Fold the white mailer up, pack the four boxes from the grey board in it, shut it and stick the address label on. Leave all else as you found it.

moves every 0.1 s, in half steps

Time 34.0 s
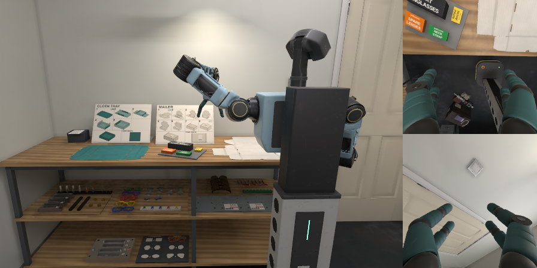C514 R712530641500474597431430481059t519462631i519538631m481537631r481463631e679594539 L515552596500600500600500504112t519566631i519434631m481434631r481566631e488491525

Re623468411
R505500496503500498500e614452419
R536502495508504487500e614434422
R574506492514508475500e639384409
R582512493513508470500e659312406
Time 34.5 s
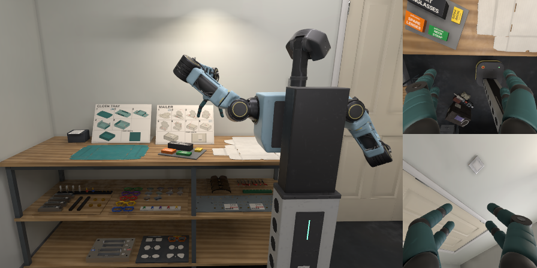C514 R718531641500470595426436480059t519462631i519538631m481537631r481463631e707582520 L515552596500600500600500504112t519566631i519434631m481434631r481566631e488491525

R566518498508504471500
R534522505506496471500
R504544515500490470500
R478570521492486469500
R452586526485488474500
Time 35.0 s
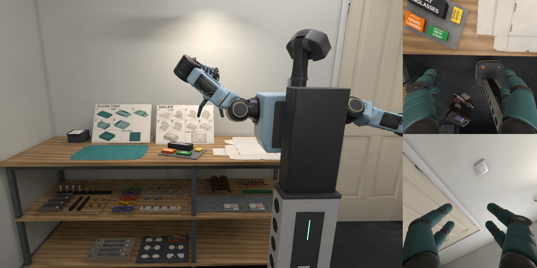C514 R725540643490468594414455476059t519462631i519538631m481537631r481463631e726549515 L515552596500600500600500504112t519566631i519434631m481434631r481566631e488491525

R429588526483490480500
R411578524482496486500
R400568520483502490500e492528523
R390556517481506494500e478578511
R375546513480506497500e476574515
